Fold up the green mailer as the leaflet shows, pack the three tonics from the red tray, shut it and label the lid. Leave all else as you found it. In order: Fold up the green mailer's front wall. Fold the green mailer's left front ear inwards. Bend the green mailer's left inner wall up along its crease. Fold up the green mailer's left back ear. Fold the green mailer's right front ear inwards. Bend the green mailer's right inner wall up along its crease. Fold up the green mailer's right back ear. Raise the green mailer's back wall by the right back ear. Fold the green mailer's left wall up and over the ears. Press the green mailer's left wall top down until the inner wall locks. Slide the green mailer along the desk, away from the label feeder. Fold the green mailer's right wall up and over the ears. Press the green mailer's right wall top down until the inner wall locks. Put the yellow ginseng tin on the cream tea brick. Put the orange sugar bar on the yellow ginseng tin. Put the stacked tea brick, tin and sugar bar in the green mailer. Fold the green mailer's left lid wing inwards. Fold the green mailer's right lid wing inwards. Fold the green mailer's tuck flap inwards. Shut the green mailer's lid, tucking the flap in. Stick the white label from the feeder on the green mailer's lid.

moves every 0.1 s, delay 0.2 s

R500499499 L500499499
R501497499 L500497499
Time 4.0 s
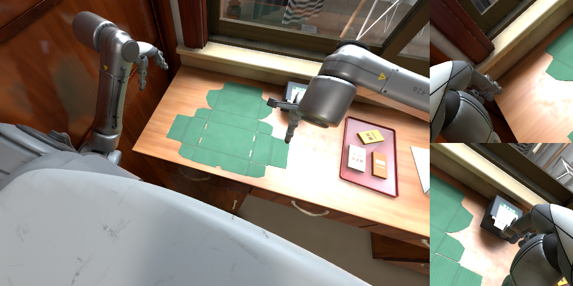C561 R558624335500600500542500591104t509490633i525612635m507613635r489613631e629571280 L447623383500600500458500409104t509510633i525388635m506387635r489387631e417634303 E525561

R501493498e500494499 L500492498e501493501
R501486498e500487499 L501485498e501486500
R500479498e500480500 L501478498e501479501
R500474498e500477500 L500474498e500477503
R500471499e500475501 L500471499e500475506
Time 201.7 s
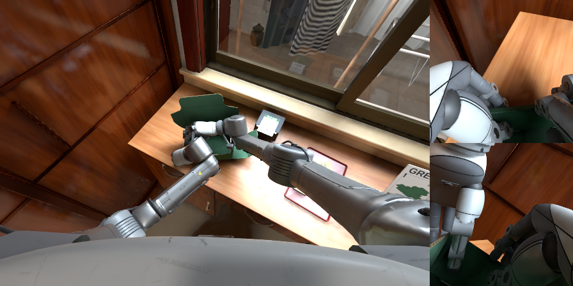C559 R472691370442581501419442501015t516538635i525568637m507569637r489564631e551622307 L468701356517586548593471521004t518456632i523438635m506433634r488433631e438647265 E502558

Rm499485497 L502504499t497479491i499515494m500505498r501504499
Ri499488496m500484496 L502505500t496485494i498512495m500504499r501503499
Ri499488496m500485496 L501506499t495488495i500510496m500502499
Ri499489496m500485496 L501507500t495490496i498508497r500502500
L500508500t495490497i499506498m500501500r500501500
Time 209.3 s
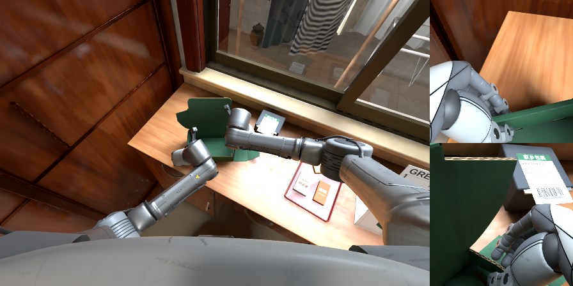C559 R526697376463593505587532538012t516538635i525566635m506565635r489567631e585617307 L469701355521586546595471511006t517459633i524440634m506434634r488435631e434647263 E502558

Rt501505500i500495500m500495500r500496500 Lt492480492
Rt501505500i500495500m500495500r500496500 Lt492480492
Rt500500499i500495500m501500500r500496500 Lt492480491
Rt500502499i500496500m500499499r500495500 Lt492480491
Rt502520492i498491496m500494497r500493500 Lt492480491
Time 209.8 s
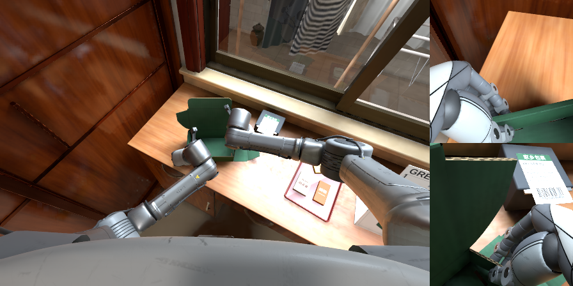C559 R526697376464593505587532538002t517542635i525559636m506559636r489562631e586617307 L469701355521586546595471511006t517459634i524440634m506434634r488435631e434647263 E502558

Rt505537483i496483491m499489495 Lt492480492
Rt507545473i495477487m499487493 Lt492480492
Rt506543474m499486493 Lt492480492m500500501
Rt506542475 Lt492480492
Rt506542475 Lt492480492
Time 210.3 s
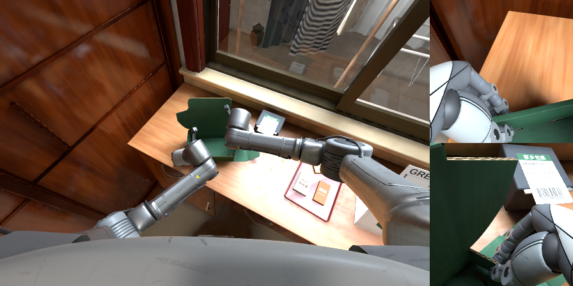C559 R526697376464593505587532538000t518545634i523558635m506559635r489554631e585617307 L469701355521586546595471511006t517459633i524440634m506434634r488435631e435647263 E502558

Rt505542475 Lt492480492m500501499
Rt505542475 Lt492480492
Rt505542475 Lt492480492
Rt505542475 Lt492480492m500501500
Rt505542475m499485492 Lt492480492
R499500499501500501500t505542475 Lt492480492
R499502498503500501500t505542475 Lt492480492r501502500
R500505496504500501500t505542475 Lt492480492
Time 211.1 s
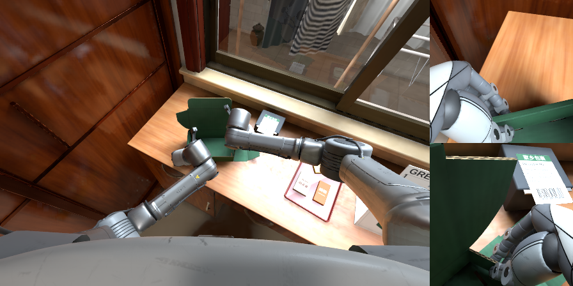C559 R526698376464593506587531538000t518545634i525557635m506559635r489554631e585617307 L469701354521586546595471511006t517459633i524440634m506433635r488435631e434647263 E502558

R500507495505500500500t505542475m500486493 Lt492480492
R500508495505500500500t505542475 Lt492480492
R500509496504500501500t505542475 Lt492480492r500503499
R500509497503500501500t505542475 Lt492480492
Rt505542475 Lt492480492
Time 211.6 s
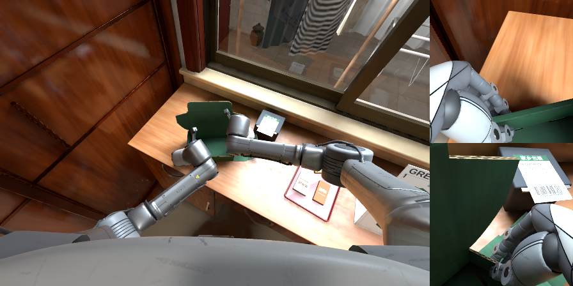C559 R526699376464592513587528541000t518545634i525557635m508559635r489554631e587620304 L469701355521586546595471511006t517459633i524440634m506433635r489435631e435647263 E502558

R499506499t505542475 Lt492480492
Rt505542475 Lt492480492
Rt505540477i495479489 Lt492480492
R499505499t502521492i498490496m499493497 Lt492480492
R500504499t500499500i500500501m500499500 Lt492480492
R501502499i500501500m500501500r500501500 Lt493480492
R501500499 Lt493480492
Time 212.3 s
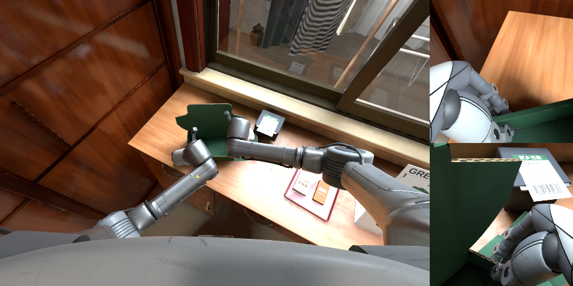C559 R526699376464592515587527541000t517544634i526557635m508559635r489554631e587620304 L469701355521586546595471511006t517459633i524440634m506434635r489435631e435647264 E502558

R501498499500500500500t500501499i500501499m500502500r500502500 Lt493480492
R501496498t500500499i500502499m500502500r500503500 Lt493480492
R500495493501503501500t499496499i500506500m500506500r500506500 Lt493480492
R498495485501506502500t499491499i500511500m500509500r500509500e504504495 Lt493480492
R496497480501508503500t498488500i500512501m499511500r500510500 Lt493480492
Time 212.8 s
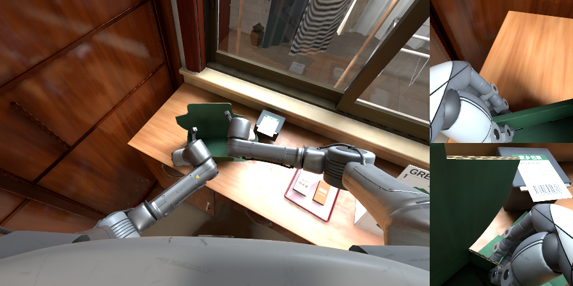C559 R526698375464592515587528541003t517541634i526560634m508561635r489557631e588620302 L469701354521586546595471511006t517459633i524440634m506434635r489435631e435647263 E502558

R495498478500509503500t498488500i499511500m499511500r500511500 Lt493480492
R495498478500509503500t499493501i499506501m499506501r500511500e496518480 Lt493480492
R495498479501509503500e493522475 Lt493480492
R497500485501506502500e492519478 Lt493480492
R498502493500503501500e492512487 Lt493480492i499511496
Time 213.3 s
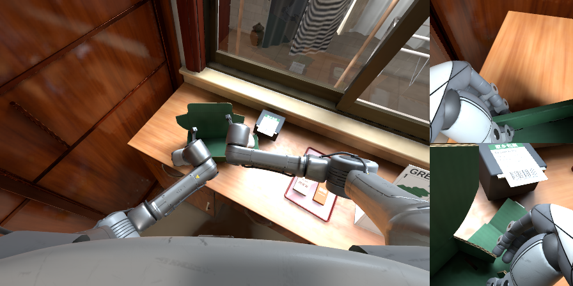C559 R525697365462590522590532528032t515527634i525575635m507575635r489572631e589627293 L469700354521586546595471511006t517459633i524440634m506434635r489435631e434647263 E502558

Re494506494 Lt493480492
Lt493480492
R500500499 Lt493480492i498510496
Rt500502500i500498500m500499500 Lt493480492
Rt501506500i500495500m500495500r500497500 Lt493480492
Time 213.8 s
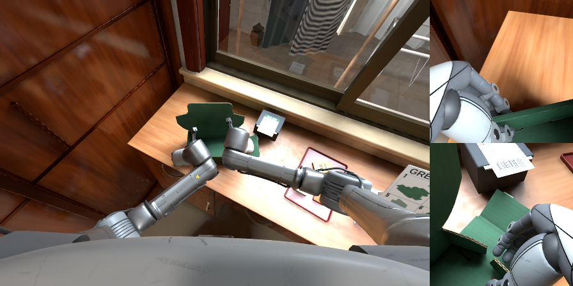C559 R524697362461589524591533524032t515527634i525575636m507575636r489575631e587631290 L469701355521586546595471511006t517459633i526440634m506434635r489435631e435647263 E502558

Rt501507500i500494500m500494500r500496500 Lt493480492
Ri500493500m500494500r500496500 Lt493480492
Rt501505500i500493500m500494500r500496500 Lt493480492
Rt501504500i500493500m500494500r500496500 Lt493480492
Rt501504500i500493500m500494500r500496500 Lt493480492
Rt501505500i500493499m500494499r500496500 Lt493480492
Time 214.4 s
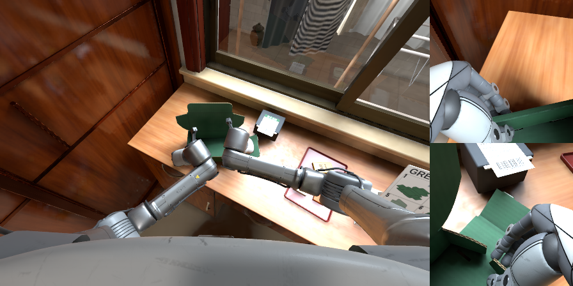C559 R524697362461589524591533524015t516535634i525566636m507567636r489570631e587631290 L469701355521586546595471511006t517459633i526440634m506434635r489435631e435647263 E502558

Ri500493499m500494499r500496500 Lt493480492
Rm500494500r500496500 Lt493480492
Rt500500499i500499499m500495500r500496500 Lt493480492
Rt501511497i499493498m500499499r500494500 Lt493480492
Rt503528488i497485493m499495496r500492500 Lt493480492
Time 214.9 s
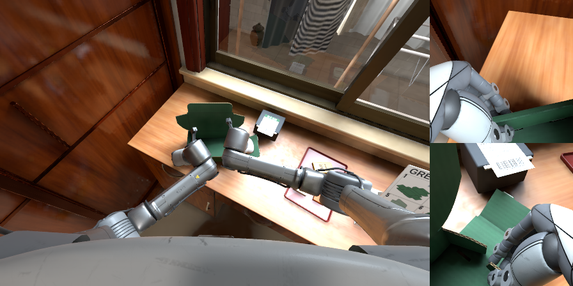C559 R524697362461589524591533524004t516538635i525559636m507558636r489564631e587631290 L469701355521586546595471511006t517459633i526440634m506434635r489435631e435647263 E502558

Rt506542478i495476488m499491494r500492500 Lt493480492
Rt506543476i494473486 Lt493480492
Rt506542476i494474486m499490494 Lt493480492
Rt505541476 Lt493480492
Rt505541476 Lt493480492
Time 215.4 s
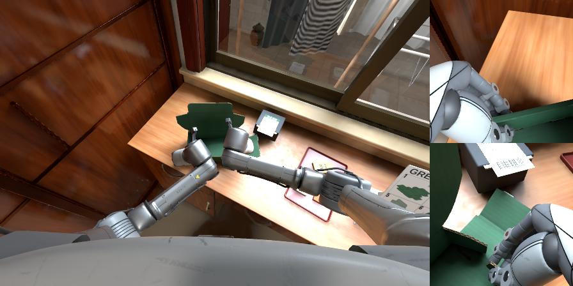C559 R524698362462589524591533524000t517541634i525558636m506556634r489554631e587631290 L469701355521586546595470511006t517459633i525440634m506434635r489435631e435647263 E502558

Rt505541477 Lt493480492
Rt505541477 Lt493480492
Rt505541477 Lt493480492
Rt505541477 Lt493480492
Rt505541477 Lt493480492
R502500499499499501500t505540477m501490495 Lt493480492
R502503499498499501500t504540477 Lt493480492
R501505500497499501500t504540477 Lt493480492
R501507500496499501500t504541477 Lt493480492
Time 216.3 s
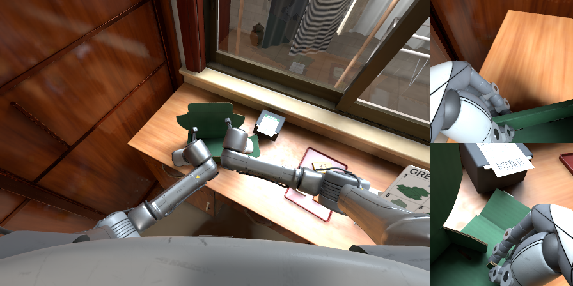C559 R524698363463590523592532524000t517542634i525558636m505556633r489554631e586631290 L470701355521586546595470511006t517460633i525440634m506434635r489435631e435647263 E502558

R502509499496499501500t504540477 Lt493480492
R502510498497500501500t504540477 Lt493480492
R502510497498500502500t506541476i494475487m501491495 Lt493480492
Rt506542476 Lt493480493r500503499
R502509496499499501500t506541476 Lt493480492
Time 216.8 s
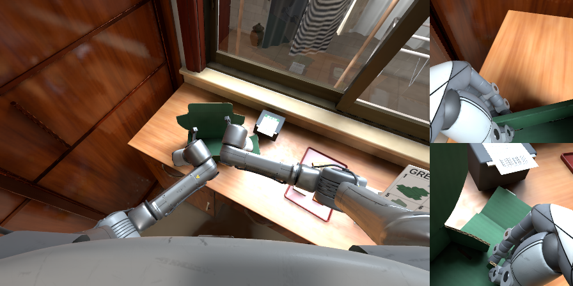C559 R524699364463591519592533521000t517541633i525557635m505556633r489554631e584630292 L470701355522586546595470511006t517460633i525440634m506434635r489435631e435647263 E502558

Rt506541476 Lt493480492
Rt506541476 Lt493480492
Rt505540479i495476488m499490496 Lt493480492
R503507496t502520492i497488495m499495498 Lt494473489i497513495m500502499r500504499
R502505496t500499500i501500500m500499500 Lt494472488i497514494m500503499
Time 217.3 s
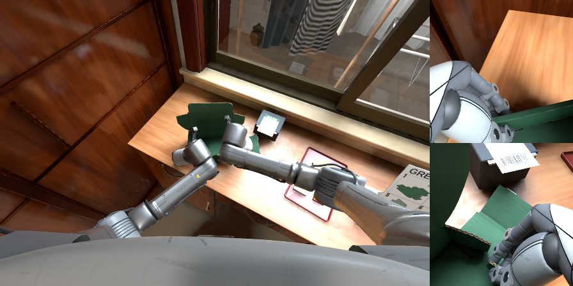C559 R524699364463591518592533521000t517542633i525558635m507557633r489554631e584630293 L470701355521586546595470512006t517460634i525441634m506434635r489435631e435647264 E502558

R502504497i501500500m500501500r500501500 Lt494471487r500504498
R501501498i500501500 Lt494471487r500505498
R500498499501500500500t500501499i500501500m500503500r500502500 Lt494472487
R500496499t500501499i500502500m500503500r500503500 Lt494472487r500504498
R501488499t500497499i500506499m500506500r500506500 Lt494472487
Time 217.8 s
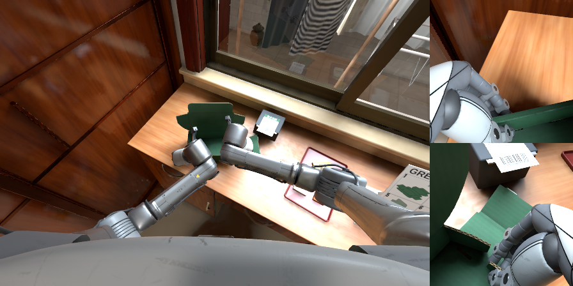C559 R524699363462591518592534521004t517538634i525559636m507558634r489555631e584630292 L469700355521586546595471511005t517459634i525441634m506434634r489435631e435647263 E502558

R504476498t499492500i500512499m500509501r500509500e511494504 Lt494472488
R506467498t498491500i499512499m500508501r500510500e514492505 Lt494472488i497515493
R506463498t499497502i500503501m500503502e513492505 Lt494472488r500503499
R504462497500497499500t501504501m499497501r500500501e511490507 Lt494472487
R500462497501492497500t501505501i500493501r500498500e510488510 Lt494472487
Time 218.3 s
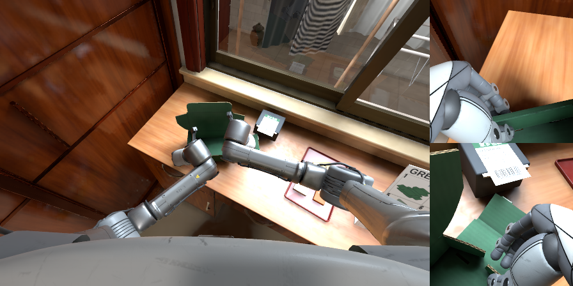C559 R526687363462591519592534521023t515530634i525571635m507567635r489566631e589628293 L469700355521586546595470511005t517459634i525440634m506434634r489435631e434647263 E502558

R498468499503482492500t501506500e512484514 Lt494472487
R496478500506470487500t500503500i499498500e515479517 Lt494472487
R496486500507463484500t501510497i499495498m500497499e518475518 Lt494472487
R496488500507461483500t500501500i500498500m500499500e518474517 Lt494472487
R495489499507461484500t500505499i500495499e518473516 Lt494473487
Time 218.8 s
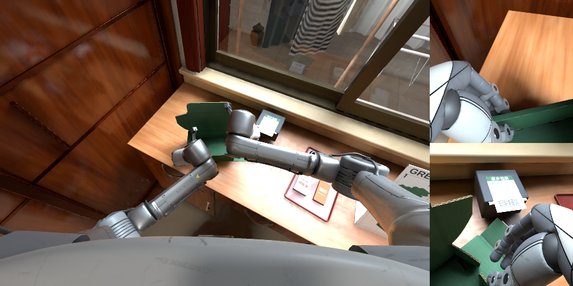C559 R526674362470595513584519552011t516537634i525565636m506563635r489564631e597619300 L469700355521586546595470511005t517459634i525440634m506434634r489435631e435647263 E502558

R495489499507461484500t500509497i499494498m500498499e518472515 Lt493473487
R495489499507461484500t500498500i500501500m500501500e518471514 Lt493473487
R495489499507461484500t499495501e518470513 Lt493472488
R494490499508460487500e520469510 Lt493472488
R493492499509459491500e522471505 Lt493472488
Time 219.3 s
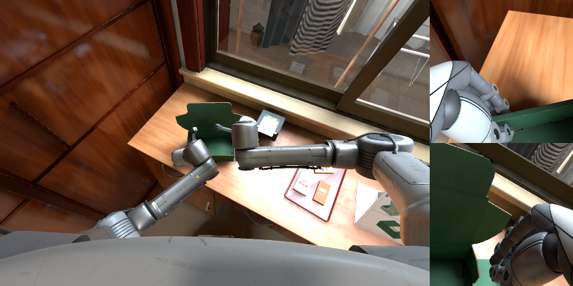C559 R524668362492599513530490595002t518543632i524560634m506562634r489564631e605604308 L469700355521586546595471511005t517459633i525440634m506434634r489435631e434647263 E502558

R490495500510459496500e524475499 Lt493472487
R488498501511459501500e523480495 Lt493472487
R487499502510458503500 Lt493472487
R487500502510457504500 Lt493472487
R482502503510458505500 Lt493472487
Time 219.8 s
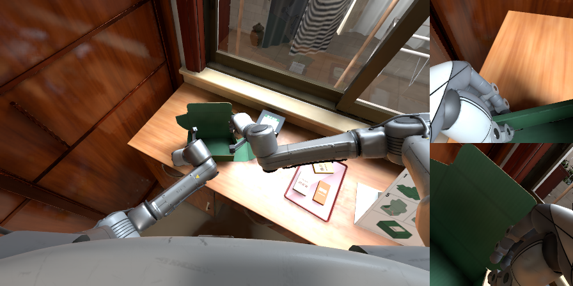C559 R519666363490596526458472587009t517538634i525563635m506563635r489564631e616592308 L469700355521586546595471511005t517459633i525440634m506434634r489435631e434647263 E502558

R477507503509460506500 Lt493472487
R469513505508462507500 Lt493473487
R461520508507465509500 Lt493473487
R454523509506468511500 Lt493473487
R450522508505471511500 Lt493473488
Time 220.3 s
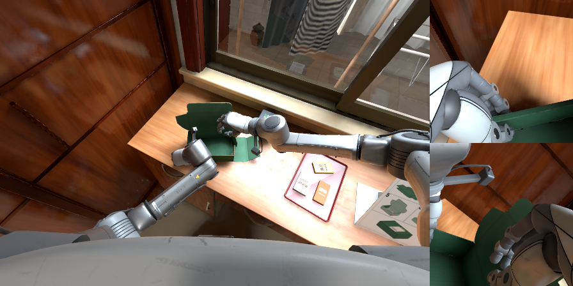C559 R506669366463589525416456532009t517538634i525563635m506563635r489564631e608613298 L469700355521586546595471511005t517459633i525440634m506434635r489435631e434647263 E502558

R448520505504479508500 Lt493473488
R446518501502490504500 Lt493473488
R455521498 Lt493473488
R470524498 Lt493473488
R485520498 Lt493472488
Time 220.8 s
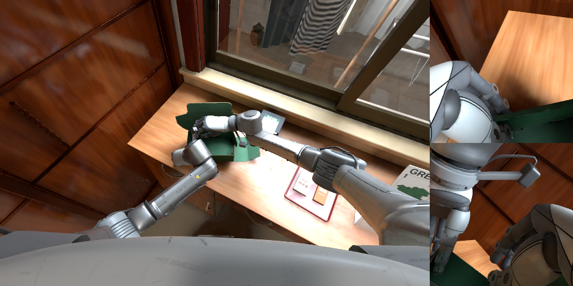C559 R479680368443581513418443497009t517538634i525563635m506563635r489564631e575625302 L469700354521586546595471511005t517459633i525440634m506434634r489435631e435647263 E502558

R495510499 Lt493472488
Lt493472487
Lt492472487
Lt492472487
R500502499 Lt492473487
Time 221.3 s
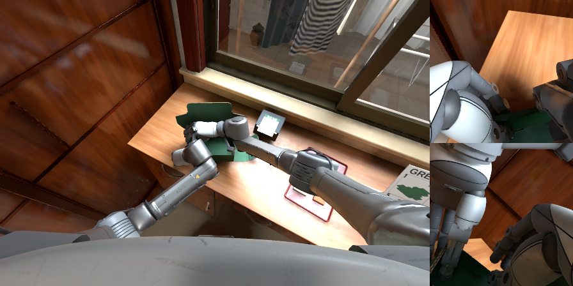C559 R473687368444582513418443498009t517538634i525563635m506563635r489564631e567626301 L469700354521586546595470511005t517459633i525440634m506434635r489435631e435647263 E502558

R500507499 Lt492473487
R500508499 Lt492473487
R500507499 Lt492473487
R501505499 Lt492473488
R502505499 Lt492473488
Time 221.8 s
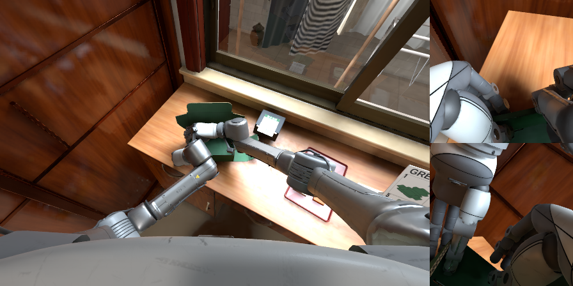C559 R474690368444582513418444498009t517538634i525563635m506563635r489564631e565627301 L469700354521586546595470511005t517459633i525440634m506434634r489435631e435647263 E502558

R502507499i500499500 Lt492473488
R502508499i500498500m501498500 Lt492473488
R502509499 Lt492473487
R502511498i500495499m501496499 Lt492473487
R502511498m500494499 Lt492473487
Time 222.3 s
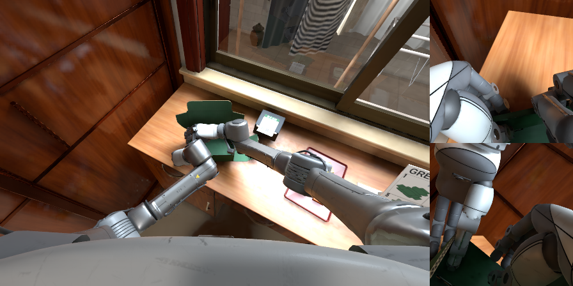C559 R474691369443581513418442498013t516538634i525567636m507567636r489564631e563627301 L469701355521586546595471511005t517459633i525440634m506434634r489435631e435647264 E502558

Ri499492498 Lt492473488
Rm499492498 Lt492473488
Ri499490497m499491497 Lt492473488
Ri499490497m499490497 Lt492472488
Ri499489497m500489497 L500501500t492476490i497513494r500502499
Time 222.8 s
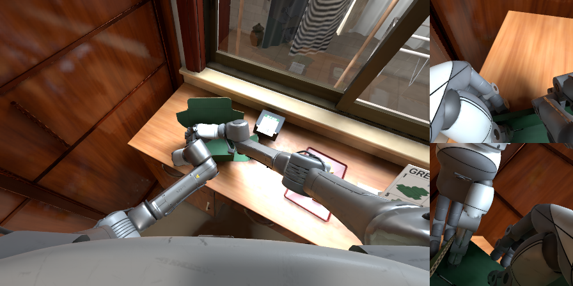C559 R474692369442580513419442497014t516538634i525567637m507568637r489564631e562627301 L469701355521586546595471511005t517459633i525440634m507434634r489435631e435647264 E502558

Ri499489497 L499502500t492478491i498511495m500501499
Rm500489497 L499504500t493480492i498510496m501500500r500501500
Ri498490497 L499505500t493481493i498509496
Ri498490497m499489497 L500505500t493482493i498508497m500499500
L499507500t494483494m500499500
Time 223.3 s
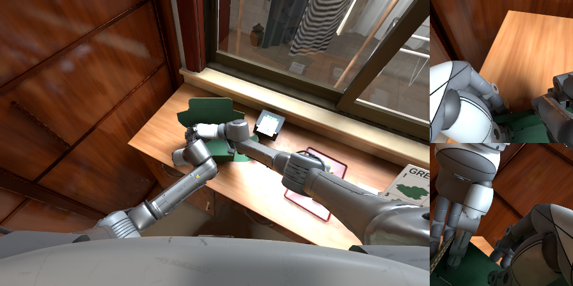C559 R474691369442580513419442497011t516538634i526564636m507565636r489564631e562627302 L469701356521586546595470511006t517460634i525441634m507434634r489435631e435647264 E502558

Ri499490497 L499508500t494483494
Rm500489496 L499509500t494483494i499507497m499502499
Lt494483494i499507498
Lt494483494i499506498
Lt494483494m500501500
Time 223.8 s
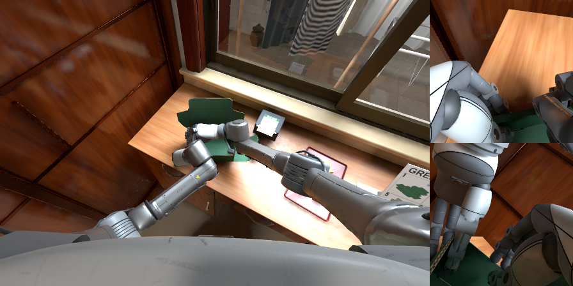C559 R474691369442580514419442497010t516538634i525563636m506564636r489564631e562627302 L469702356521586547595470511006t517460634i525441633m507434634r489435631e435647264 E502558

Rm500488496 Lt494483494
Lt494484494
R503513499 Lt494484494
R503514499 Lt494484494
R503515499 Lt494483494
R503517499m499487495 Lt494483494
R504518498 Lt494483494i499505498
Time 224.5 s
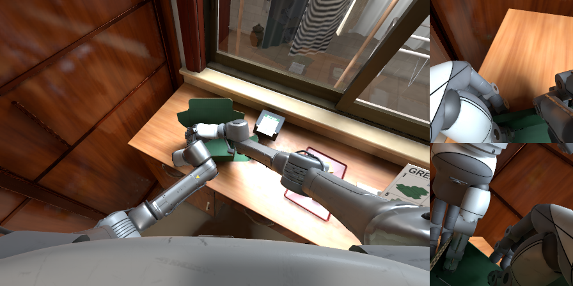C559 R474691369441580514419441497010t516538634i525563636m507564636r489564631e561627302 L469702356521586547595470511006t517460634i525441634m506435634r489435631e435647265 E502558

R504519498 Lt494483494
R504520499 Lt494483494
R504522499m500485495 L500505500t494483494
Ri498489496 Lt494483494
Lt494483494
